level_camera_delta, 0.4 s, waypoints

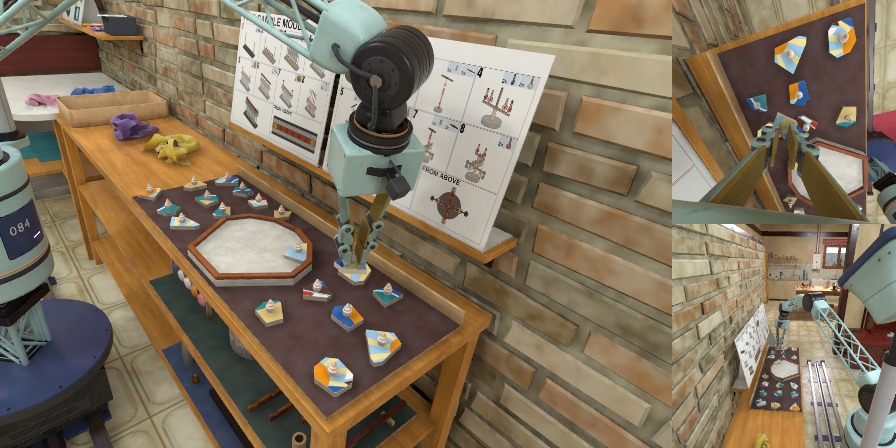R 60 402 639, -5 97 25, -96 3 -29, 15. Base. Camera 522, 3 48 88, 100 -7 0

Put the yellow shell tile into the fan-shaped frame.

R437501536499415503485 B500500500
